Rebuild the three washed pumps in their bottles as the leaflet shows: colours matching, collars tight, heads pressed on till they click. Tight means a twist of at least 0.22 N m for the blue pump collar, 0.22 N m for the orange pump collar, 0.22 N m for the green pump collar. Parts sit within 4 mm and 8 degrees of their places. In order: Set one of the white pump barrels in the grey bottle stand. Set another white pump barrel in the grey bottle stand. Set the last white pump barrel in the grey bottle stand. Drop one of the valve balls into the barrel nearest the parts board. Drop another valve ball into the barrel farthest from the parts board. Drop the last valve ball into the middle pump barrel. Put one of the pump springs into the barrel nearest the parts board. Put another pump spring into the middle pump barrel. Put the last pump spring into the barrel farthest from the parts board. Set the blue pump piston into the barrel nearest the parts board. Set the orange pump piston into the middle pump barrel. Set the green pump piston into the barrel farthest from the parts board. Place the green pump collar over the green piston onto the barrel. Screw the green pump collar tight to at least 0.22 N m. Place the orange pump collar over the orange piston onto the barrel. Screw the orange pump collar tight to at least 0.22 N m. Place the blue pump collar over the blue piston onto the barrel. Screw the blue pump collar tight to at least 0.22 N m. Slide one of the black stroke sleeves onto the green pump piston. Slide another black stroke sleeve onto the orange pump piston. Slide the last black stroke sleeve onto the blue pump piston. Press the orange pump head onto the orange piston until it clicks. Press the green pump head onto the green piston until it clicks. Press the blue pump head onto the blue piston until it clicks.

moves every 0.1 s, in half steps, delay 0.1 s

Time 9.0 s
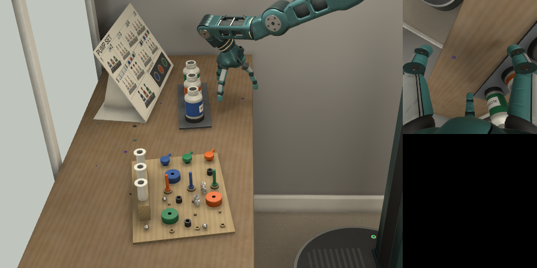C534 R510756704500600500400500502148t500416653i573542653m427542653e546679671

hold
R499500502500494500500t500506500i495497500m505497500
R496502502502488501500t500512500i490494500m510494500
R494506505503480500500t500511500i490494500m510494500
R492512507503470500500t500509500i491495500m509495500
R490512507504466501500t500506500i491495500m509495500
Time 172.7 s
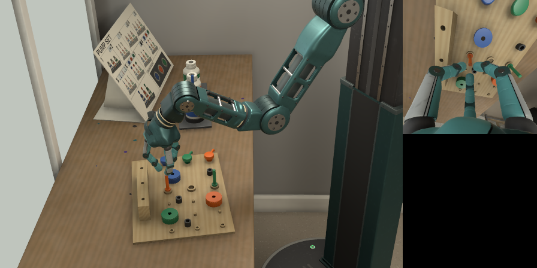C534 R457747578500600500599500484017t500483653i514508652m485509652e532717594

R503530500
R503538500
R500536500
R500530500
R500522500
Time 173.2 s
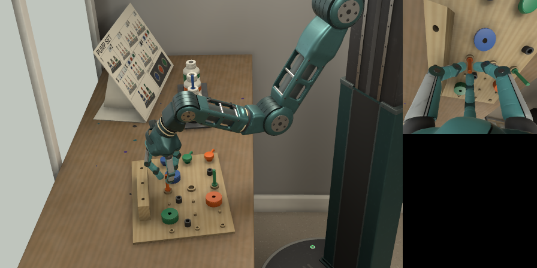C534 R458755578500600500599500484017t500483653i514508652m485509652e534719595

R500516500
R500512500
hold
hold
Rt500503500i498499500m502499500
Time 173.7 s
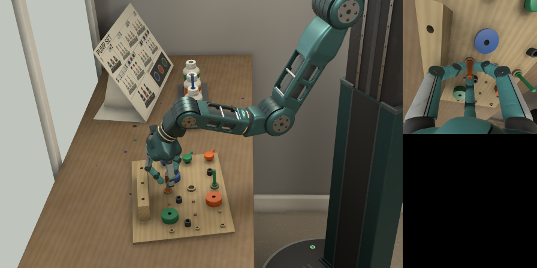C534 R458758578500600500599500484017t500483653i514508652m485509652e535719595

Rt500505500i496498500m504498500
Rt500505500
Rt500505500i496498500m504498500
Rt500505500i496498500m504498500
Rt500505500i496498500m504498500
Rt500502499i499499499m501499499
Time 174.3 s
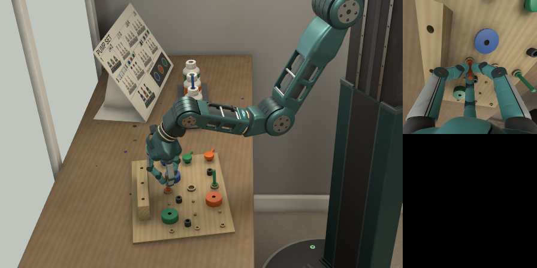C534 R458758578500600500599500484006t500490653i510506653m489506653e535719595

Rt500511493i487492491m513492491
R500502500t500520487i476486481m524486481
Rt500526482i469482474m530482474
Rt500524483i470483475m529483475
Rt500524484m529483476
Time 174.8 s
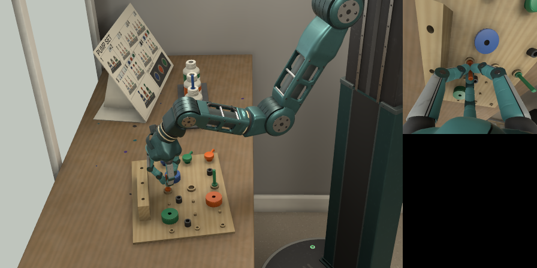C534 R457758578500600500599500484002t500492652i509505651m491505651e535719595

hold
hold
R501476508500502500500
R502452524500504500500
R503442552500512500500
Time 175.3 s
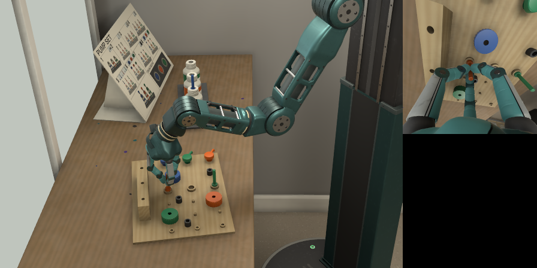C534 R458755580500600500599500483002t500492651i509505651m491505651e534719596

R505444581500520500500
R506450596501522498500
R507456602501522498500
R507460602500524500500
R508462600500524500500
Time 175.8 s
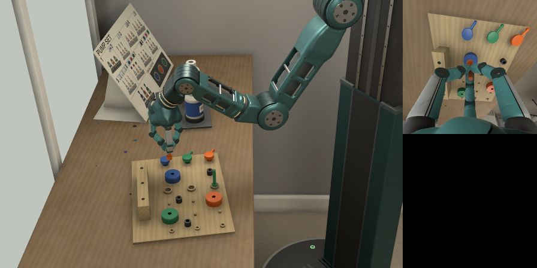C534 R459741603500600500594500465002t500492651i509505651m491505651e531718604

R509466602501524498500
R508468603501524498500
R507470605501524498500
R509470606501524498500
R510470604500524500500
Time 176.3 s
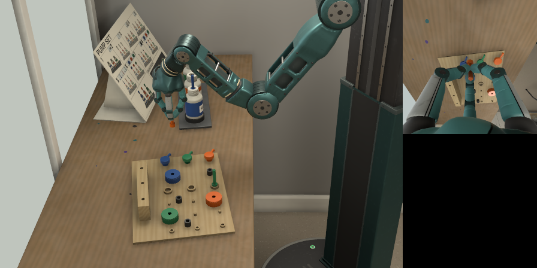C534 R461732629500600500584500446002t500492651i509505651m491505651e528715614

R511472603502524501500
R513472604503524500500
R513472604501524498500
R514476605500524500500
R519480606502524501500
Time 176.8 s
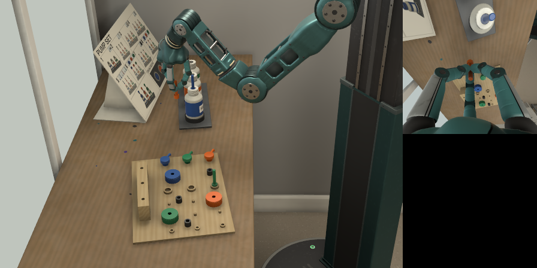C534 R464725658500600500570499428002t500492651i509505651m491505651e523710628

R524484605502524501500
R531486603500526500500
R535494601501526498500
R536502596503524500500
R526514569502516501500
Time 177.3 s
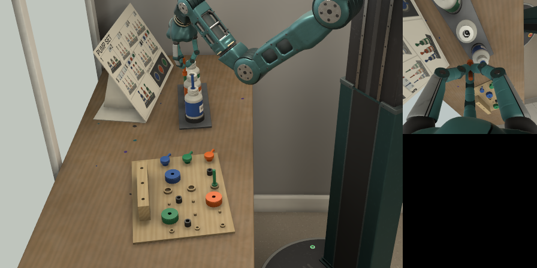C534 R473721690500600499548499413002t500492651i509505651m491505651e524703645

R514522538502510501500
R507518518
R502510507
hold
R500502500
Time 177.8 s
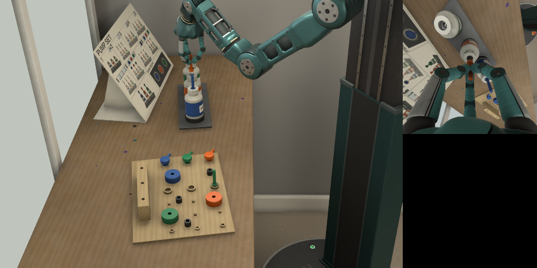C534 R476725698500600500543500409002t500492651i509505651m491505651e526703647

R500500500500502500500
hold
hold
hold
hold
R502508501
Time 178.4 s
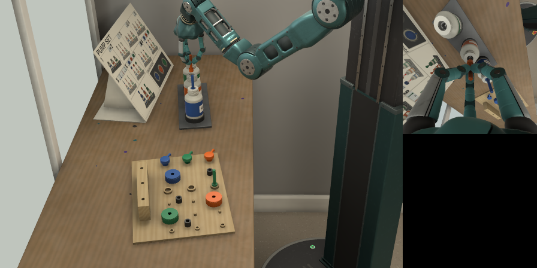C534 R476725698500600500542500409002t500492651i509505651m491505651e526703647

R503516502
R503522502
R500520500
R500512500
hold
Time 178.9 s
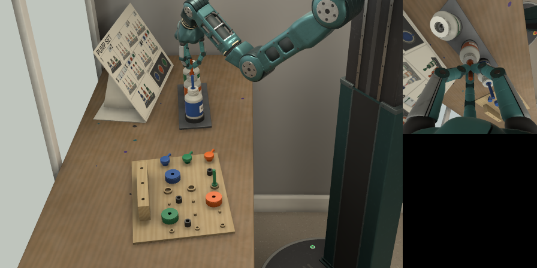C534 R476729698500600500542500409002t500492651i509505651m491505651e528705646

R500502500
Ri470484475m530484476
Ri470484475m530484476
R501510498i470484475m530484476
R501520498i470484475m529485476
R500526500i470484475m529485476
R498524499i470484475m529485476
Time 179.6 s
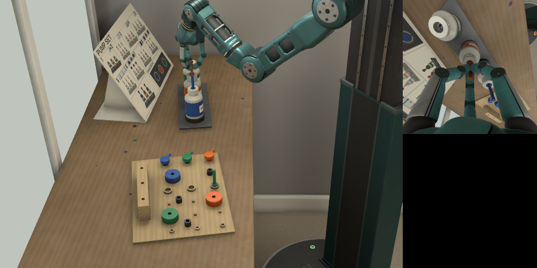C534 R476731698500600500542501409002t500492651i509505651m491505651e529706646

R500518497i470484476m529485477
R500516497i470484475m529485477
Ri470484475m529485477
Ri470484475m529485477
Ri470484476m529485478
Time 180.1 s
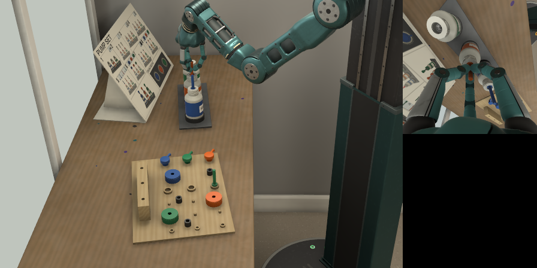C534 R476732699499600501542501409002t500492651i509505651m492505651e529706646

R498508499i470484476m529485478
R498502499t500518489i476488483m523488484
R497502500t500506497i491495496m509496496
Rt500499500i501500500m500500499
R498502499t500499500m499500500
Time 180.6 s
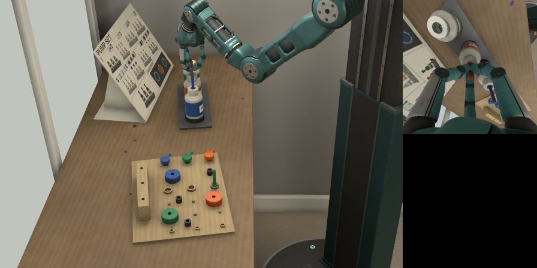C534 R476732699500600500542500409004t500491652i510506652m491505652e528706646

Rt500499499i501501499m499501499
Rt500498499i501501499m499501499
Rt500494500i504502500m496502500
Rt500493501i505503501m494503501
Rt500495501m496503502
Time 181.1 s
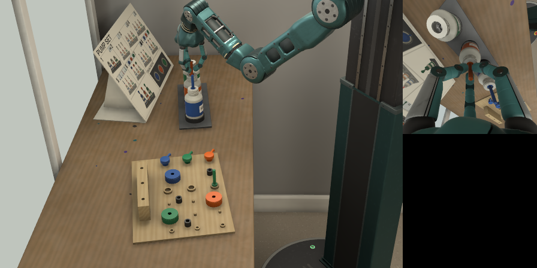C534 R476732698500600500542500409015t500484652i514508652m487508651e528706646

Ri502501500m498501501
Ri500500501
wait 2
R500476500
R501452496500498500500
R503438475500494500500
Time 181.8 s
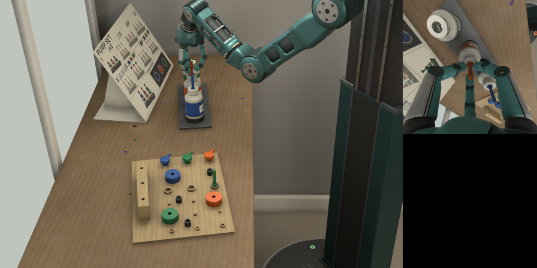C534 R476730699500600500542500409019t500482652i515509653m484509652e528705646

R504442451500488500500
R506460425500482500500
R509482407500478500500
R511494398500476500500
R511502398498476499500
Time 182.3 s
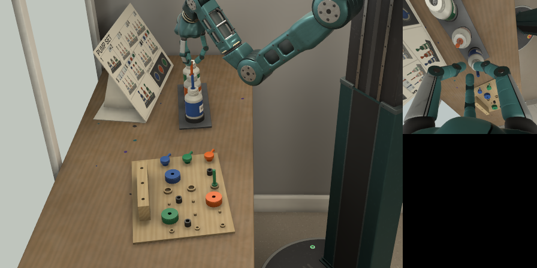C534 R477718683499600501553501415019t500482652i515509653m484509652e526707641

R511510398498476499500
R512516400498476499500
R512518400498476499500
R512522400498476499500
R513524402498476499500
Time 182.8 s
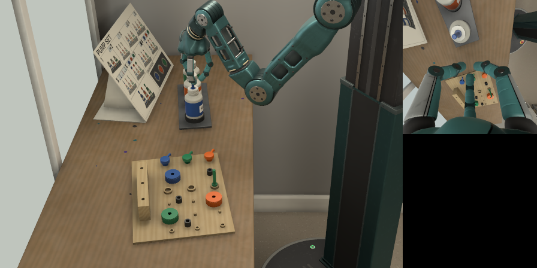C534 R481721652499600501573501431019t500482652i515509653m484509652e532717624

R513526402498474499500
R514528404498474499500
R514528404497474500500
R514528404499474502500
R514528404500474500500
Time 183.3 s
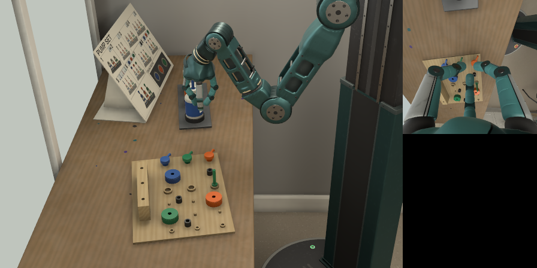C534 R484728625499600500587501451019t500482652i515509653m484509652e542723611

R514528404498474499500
R515530402498474499500
R514530404498474499500
R515530406498474499500
R515534409498474499500
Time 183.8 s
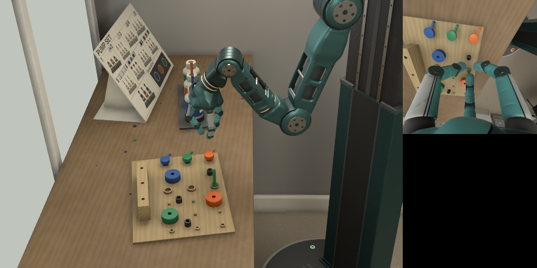C534 R488736599500600500597500475019t500482652i515509653m484509652e551727602

R513538415498476499500
R510536440500484500500
R505532469499492502500
R502522487497496500500
R501510496
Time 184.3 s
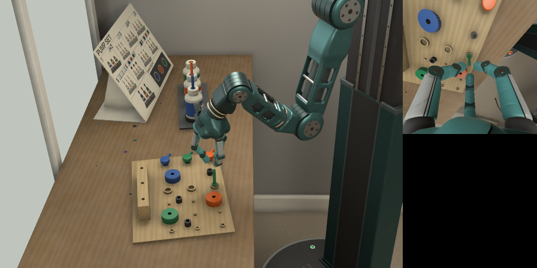C534 R491746582500600501600500490019t500482652i515509653m484509652e557728601

R501504498
hold
hold
hold
hold
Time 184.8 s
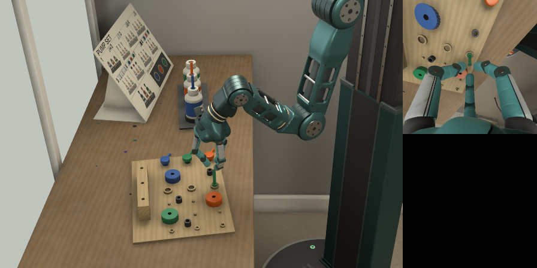C534 R491747582500600500600500491019t500482652i515509653m484509652e558728601

R499514502
R500530500
R500536500
R500536500
R500530500
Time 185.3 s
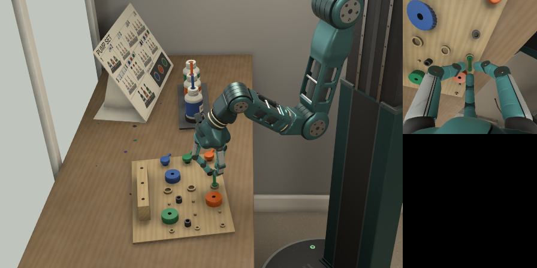C534 R491753582500600500600500491019t500482652i515509653m484509652e561729602

R500522500
R500516500
R500512500
R500506500
hold
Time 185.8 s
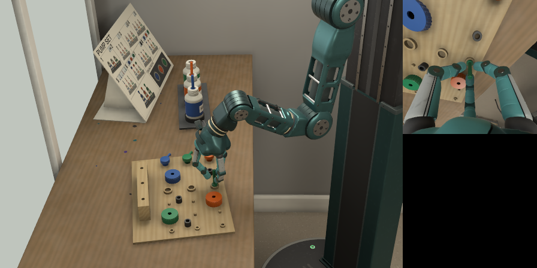C534 R491758582500600500600500491019t500482652i515509653m484509652e563729603

hold
Rt500503500i497498499m502499500
Rt500505500i495497499m504498500
Rt500505500i495497500
Rt500505500i496498500m504498500
Rt500505500i496498500m504498500
Rt500505500i495497500m504498500
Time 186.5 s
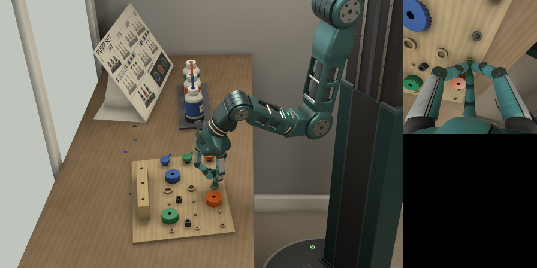C534 R491758582500600500600500491009t500488652i510506653m488507652e564729603

Rt500501500i499499500m501500500
Rt500510494i487493491m512493492
Rt500519487i476486480m524486482
Rt500526482i469482472m531482474
Rt500524483i470483474m530483475
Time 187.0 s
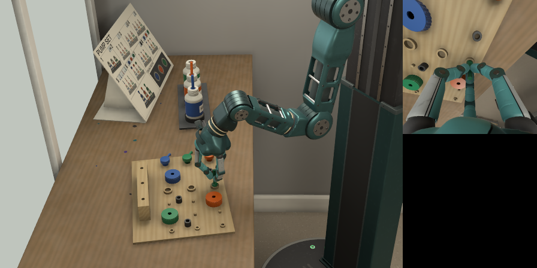C534 R491758582500600500600500491003t500491652i508505652m491505652e563729603

Rt500524484
hold
hold
R500478510500502500500
R501456523500506500500
